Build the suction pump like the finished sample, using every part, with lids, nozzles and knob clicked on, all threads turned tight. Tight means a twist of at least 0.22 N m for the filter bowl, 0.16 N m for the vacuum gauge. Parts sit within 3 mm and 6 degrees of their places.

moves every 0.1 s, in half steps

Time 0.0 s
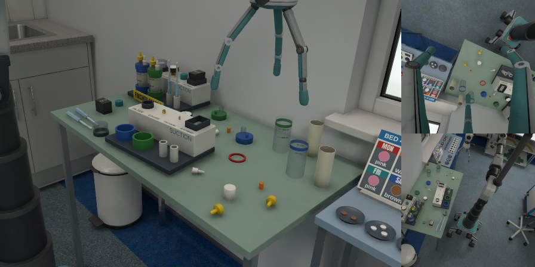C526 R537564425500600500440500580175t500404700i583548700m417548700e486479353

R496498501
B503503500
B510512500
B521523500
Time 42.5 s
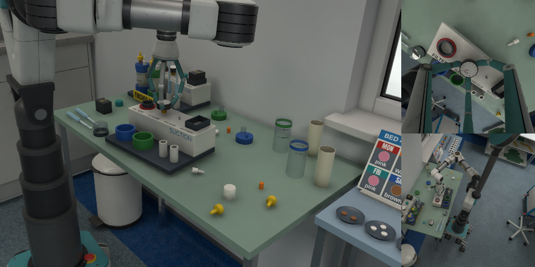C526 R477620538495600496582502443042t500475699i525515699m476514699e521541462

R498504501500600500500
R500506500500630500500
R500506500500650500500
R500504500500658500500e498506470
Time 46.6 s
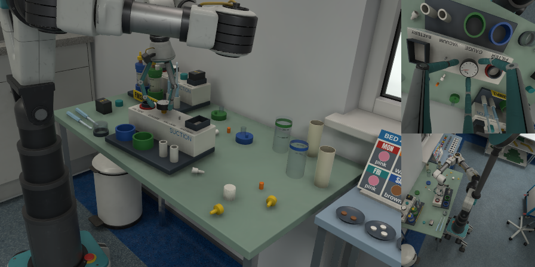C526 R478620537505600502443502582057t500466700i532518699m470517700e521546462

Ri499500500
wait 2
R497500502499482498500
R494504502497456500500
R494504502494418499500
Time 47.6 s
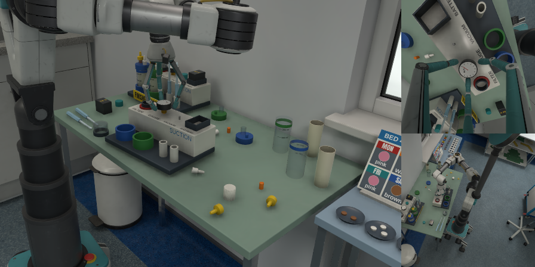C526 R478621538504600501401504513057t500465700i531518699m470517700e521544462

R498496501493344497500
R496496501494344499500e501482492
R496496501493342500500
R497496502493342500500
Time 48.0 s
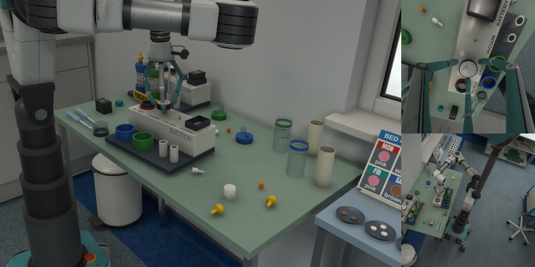C526 R477621538504600501423504436057t500465700i531518699m470517700e521542462

R498496501494342499500
R498494501494342499500e501482494
R498494501494344499500
R496496501494344499500
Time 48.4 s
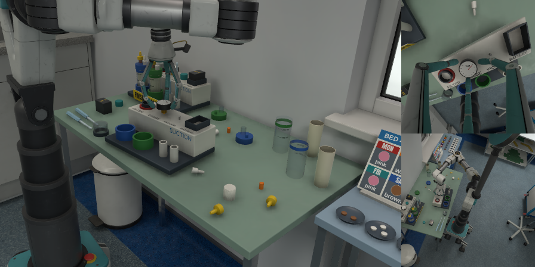C526 R477620538503600501496501400057t500465700i531518699m470517700e521539462

R496498501496344501500
R498498501496342501500
R498498501496342501500e502488489
R498498501496342501500
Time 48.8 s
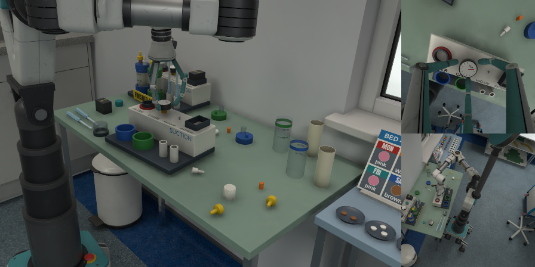C526 R477620538502600501571499430057t500465700i531518699m470517700e521538463

R498498501496342501500
R496498501496342501500
R497496500498344501500
R497496500498344501500e499492491
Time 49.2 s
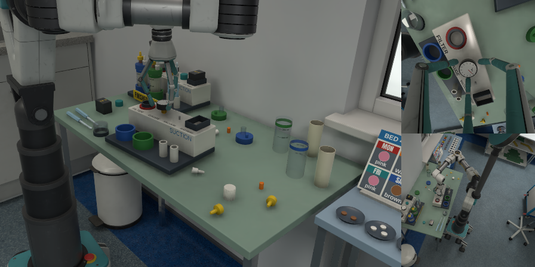C526 R477620538502600500600498506057t500465700i531518699m470517700e521537463

R497498500498344501500
R498498501498342501500
R498500501498342501500e500492493
R498498501498342501500
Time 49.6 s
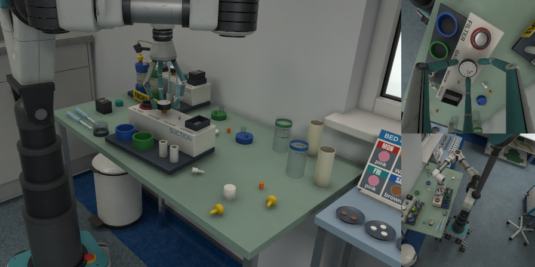C526 R477620538501600500563499578057t500465700i531518699m470517700e521536462

R497498500498342501500
R496498501498354501500
R496498501500372500500
R496498501500406500500
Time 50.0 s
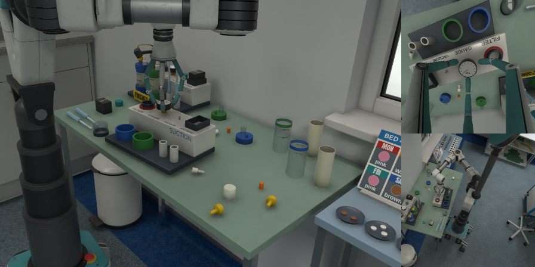C526 R477620538500600500492500600057t500465700i531518699m470517700e521535462

R497498500500444500500e500494493
hold
R498498501
hold
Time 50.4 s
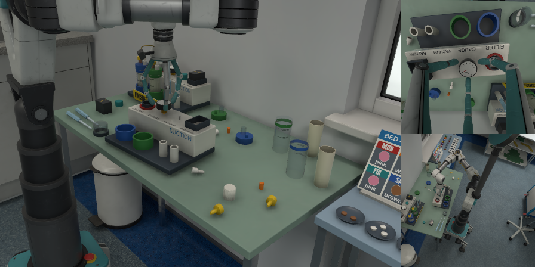C526 R477620538500600500475500597057t500465700i531518699m470517700e521534462

hold
Rt500501500m501500500
Rt500505500i496498500m504497500
hold
Rt500505500i496498500m504497500
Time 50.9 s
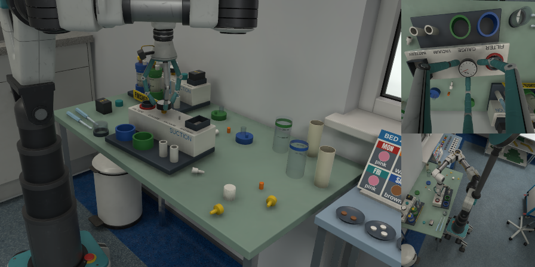C526 R477620538500600500475500597049t500470700i527516699m473515700e521534463

Rt500505500i496498500m505498500
Rt500505500i496498500m505498500
Rt500500499i496498501m501500500
Rt500502499i499499500m502499499
Rt500508498i493495498m509495497
Rt500514497i487492495m516491495
Rt500516496i483490494m519489494
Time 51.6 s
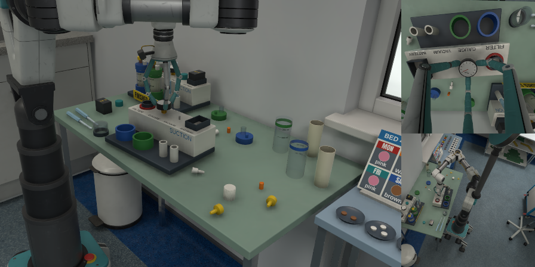C526 R477620538500600500475500597043t500472699i524514699m476514699e521534463

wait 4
R496496501500516500500
R496498501500544500500
R496498501500580500500
R496498501500614500500
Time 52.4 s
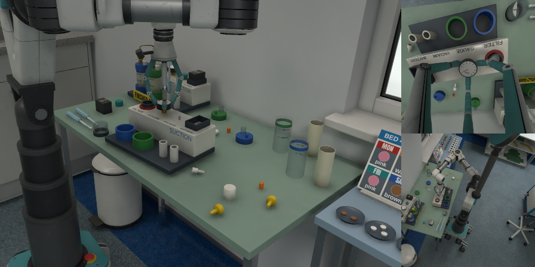C526 R477620538500600500492500600042t500473699i524514699m477514699e521535462

R496498501500636500500e500504490
R496498501500648500500
R496498501500654500500
R496498501500656500500
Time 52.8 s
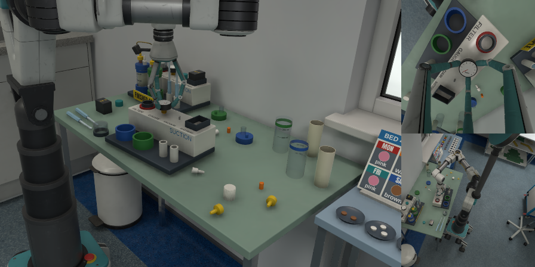C526 R477620538500600500562500579042t500473699i524514699m476514699e521535462

R496498501500656500500e498508494
R496498501500656500500
R497498502500656500500
R497498502500656500500t500514497i483490495m517488495e500504490
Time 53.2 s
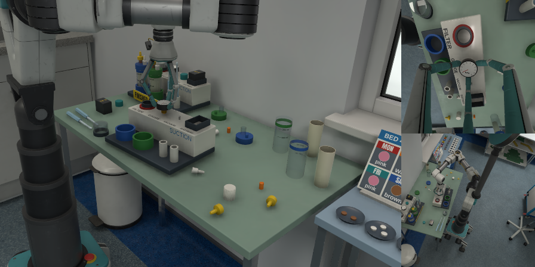C526 R477620538500600500600500508042t500473699i524514699m477514699e521537462

R497498502500656500500
R497498502500656500500
R497498502499656498500
R497498500500656500500e499508491
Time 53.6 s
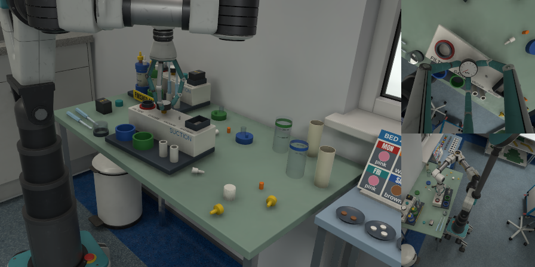C526 R477620538500600500573500432042t500473699i523515699m476514699e521538462

R497498500500656500500
R497498500500658500500
R496498501500658500500e500506490
R496498501500656500500
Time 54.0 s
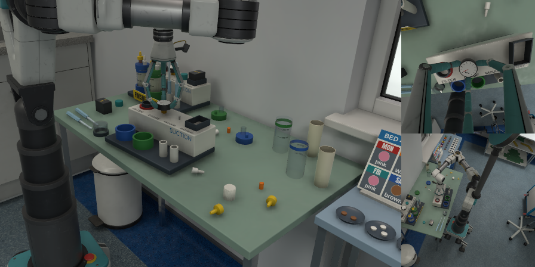C526 R477620538500600500499500400042t500473699i524514699m477514699e521539462

R497498502499656498500
R496498501500656500500
R497498502498656501500e500506493
R497498500500656500500
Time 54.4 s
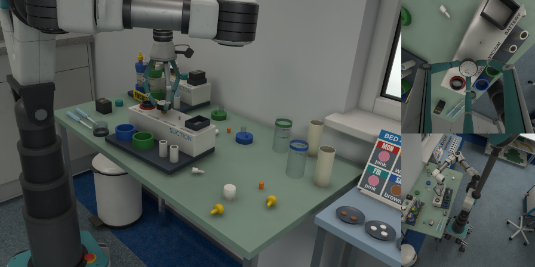C526 R477620538500600500426500433042t500473699i524514699m477514699e521540462

R497498500498656501500
R496498501499656498500
R497498500500656500500
R496498501500656500500e498510494
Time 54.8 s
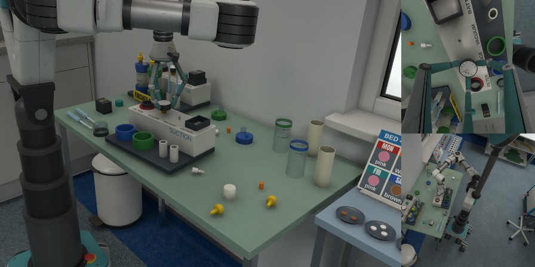C526 R477620538500600500400500509042t500473699i524514699m477514699e521542462

R496498501500646500500
R496498501500628500500i482491494
R496498501500594500500
R496498501500556500500
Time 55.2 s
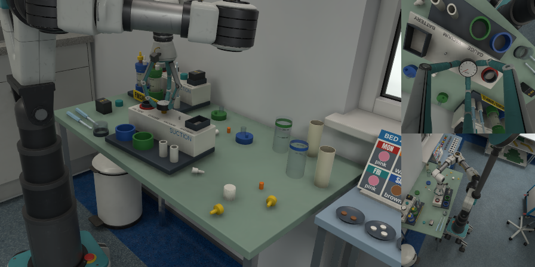C526 R477620538500600500430500572042t500473699i523514699m476513699e521543461

hold
hold
hold
hold
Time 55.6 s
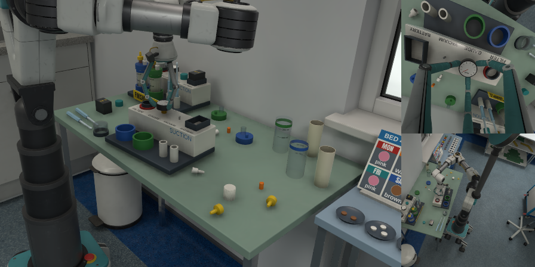C526 R477620538500600500439500579043t500471700i524514699m475513700e521543461

Rt500513497i484491495m517489495
Rt500506499i492496498m508495498
Rt500499500i500501500m500500501
Ri501501500m499501500
Rt500499500i502501500m499501500
R498498501t500499500i502501500m499501499
Rt500497500i503502500m498502500
Rt500495500i504502500m496503500
hold
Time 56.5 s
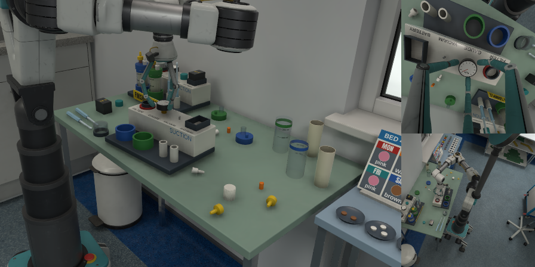C526 R477620538500600500439500579054t500466700i528517699m471516700e521543461

Rt500498500i502501500
hold
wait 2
R497498500500482500500
R497498500500456500500e500494493
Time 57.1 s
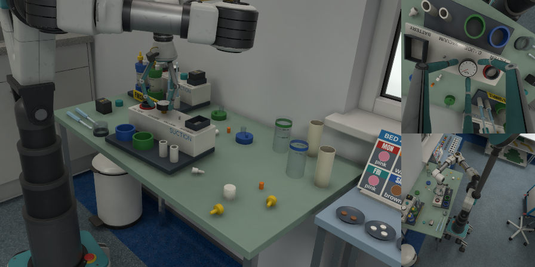C526 R477620538500600500436500577056t500465700i529518699m470517700e521543461

R497498500500420500500
R496498501500388500500
R497498502500364500500e500488497
R496498501500352500500
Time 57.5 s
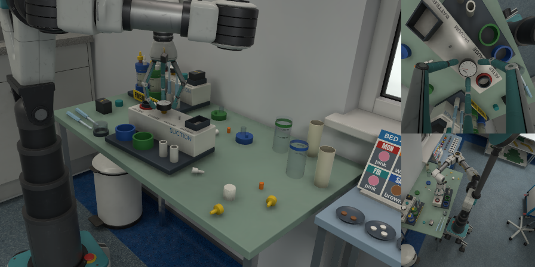C526 R477620538500600500404500529056t500465700i529518699m470517700e521542461

R497498500500348500500
R497498500500346500500
R497496500500346500500e501490492
R498498501500346500500
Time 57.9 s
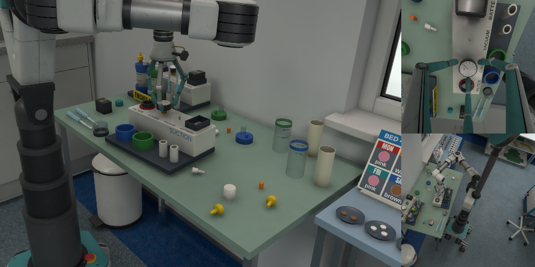C526 R477620538500600500413500451056t500465700i529518699m470517700e521541462

R497498502500346500500
R496498501500344500500
R497498500500344500500e501490492
R497498500500344500500
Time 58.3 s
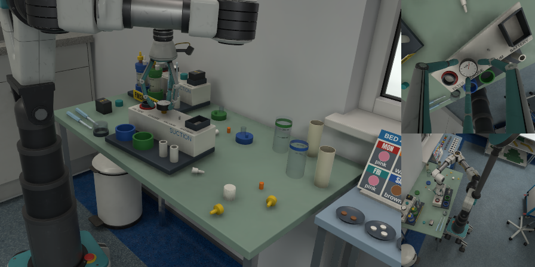C526 R477620538500600499477499403056t500465700i529518699m470517700e521540462

R497498500501346502500
R497498502501346502500
R498498501501346502500e500490490
R498498501502346499500
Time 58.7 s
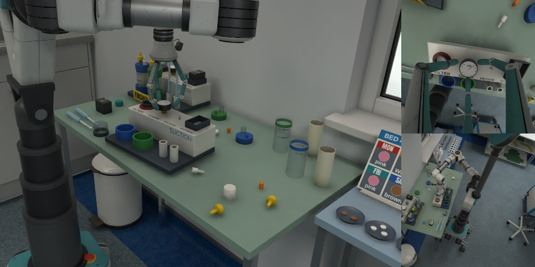C526 R477620538499600500555500417056t500465700i529518699m470517700e521539462

R497498500502344499500
R497498500500344500500
R497498500500344500500
R497498500500346500500e499492496
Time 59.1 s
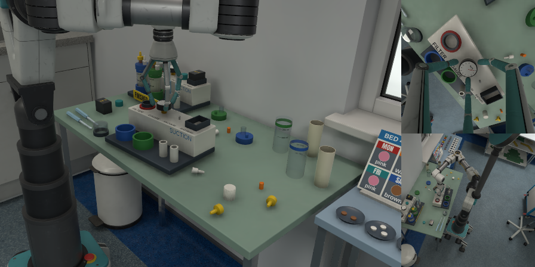C526 R477620538500600500597500474056t500465700i529518699m470517700e521537462

R496498501500346500500
R496498501500346500500
R497498502500344500500
R498498501500344500500e499492496
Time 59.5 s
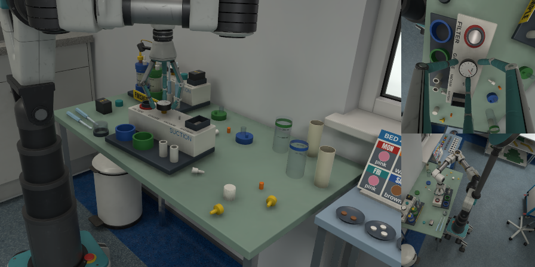C526 R477620538500600500579500562056t500465700i529518699m470517700e521536462

R498498501500344500500
R497498500500346500500
R497498500500358500500
R497498500500374500500
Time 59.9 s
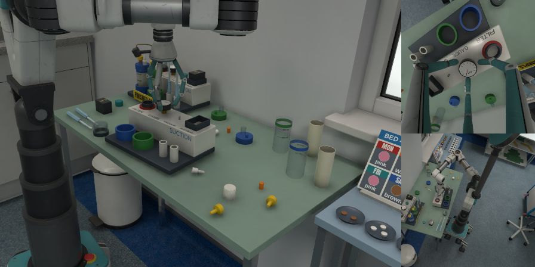C526 R477620538500600500511500599056t500465700i529518699m470517700e521535462

R497498500500408500500e500492493
R496498501500444500500
hold
hold
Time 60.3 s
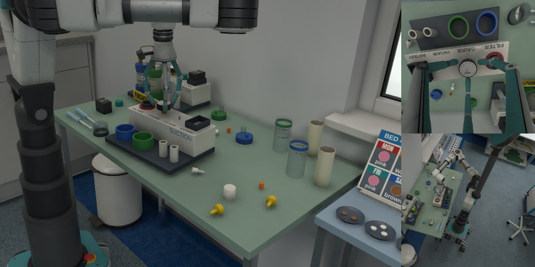C526 R477620538500600500479500598056t500465700i529518699m470517700e521534462

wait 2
Rt500501500m501500500
Rt500505500i497498501m505498500
Rt500505500
Rt500505500i496497500m505497500
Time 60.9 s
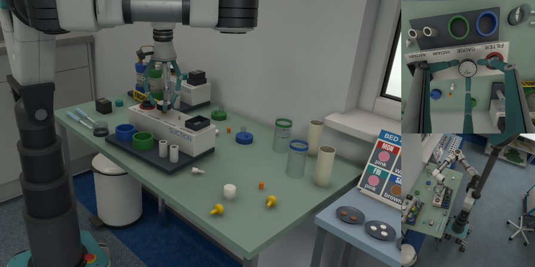C526 R477620538500600500479500598049t500469700i527516700m474515700e521534462

Rt500505500i495497500m504497500
Rt500501500i495497500m501499500
Ri496497500
Rt500505498i495497498m506496498
Rt500511497i489494496m513492496
Rt500516496i483490494m519489494
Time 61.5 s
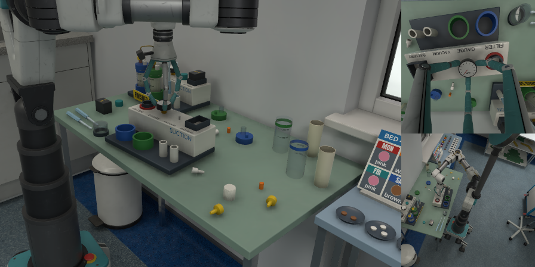C526 R477620538500600500479500598042t500472699i523514699m476514699e521534462

Rm519489494
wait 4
R498496501500516500500
R498496501500544500500
R498496501500580500500
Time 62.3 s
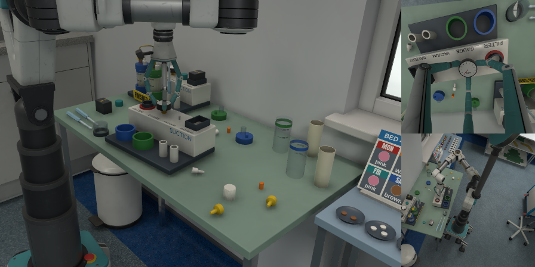C526 R477620538500600500490500600042t500472699i524513699m477515699e521534462

R497498500500614500500i482491494m517487494
R497498500500636500500
R497498500499648498500e501504492
R497498500497652500500
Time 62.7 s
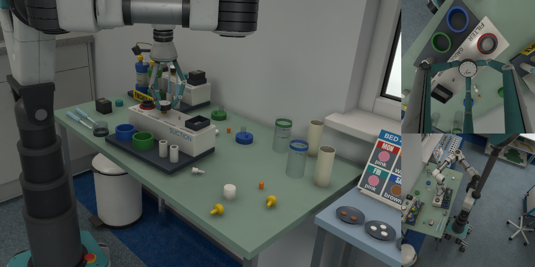C526 R477621538500600500556500583042t500472699i523513699m477514699e521536462

R497498500498654501500
R497498500500654500500
R497496500500656500500e499508491
R496496501499656498500
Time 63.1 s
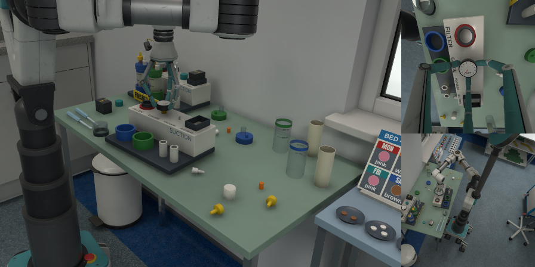C526 R477621538500600500599500515042t500473699i523513699m477514699e521537462

R496496501500656500500i481492494
R496498501500654500500e500504490
R497498500500654500500
R497498500499654498500
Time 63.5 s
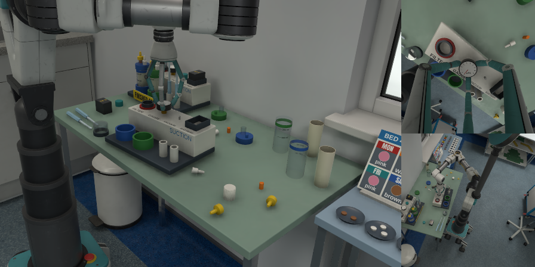C526 R477621538500600500579500438042t500473699i523514699m476514699e521538462

R496496501499656498500
R496496501499656498500e501504492
R496496501500656500500
R496498501500654500500
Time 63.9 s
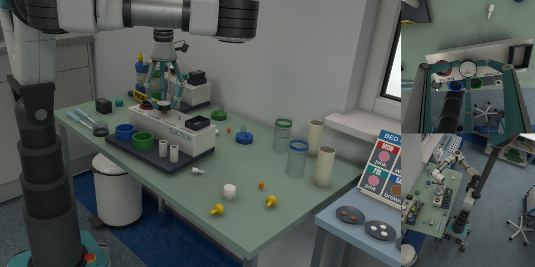C526 R478621538500600500508500400042t500473699i523514699m476514699e521539462

R496498501500654500500
R496498501500654500500e498508494
R496496501500656500500
R496496501499656498500
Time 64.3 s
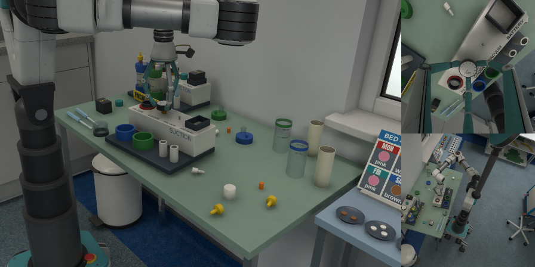C526 R477621538500600500433500426042t500473699i523514699m476514699e521540461

R496496501499656498500
R496498501499654498500e499508496
R497498502500654500500
R497496502500654500500
